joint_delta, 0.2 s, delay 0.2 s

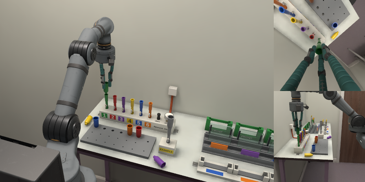R joints -26 22 40 50 -35 110 -118, 644 107 1017, 0 1 -100, -100 5 0, 25. Torso joints 701. Base. Camera -390 -394 1641, 82 27 -50, 32 -95 2

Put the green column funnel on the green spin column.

R476533497543528440520489
